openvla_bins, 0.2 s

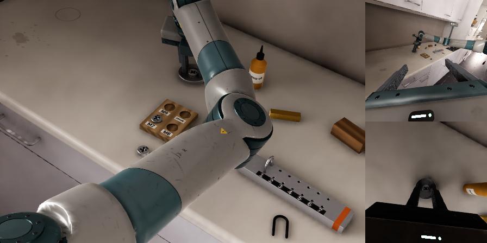R 28 -131 1311, 5 44 89, 96 23 -17, 31. L -595 -182 919, 94 16 31, 22 45 -87, 128. Camera 1727, 6 -73 -68

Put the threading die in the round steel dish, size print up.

128 119 118 128 128 128 61 128 128 128 128 128 128 255
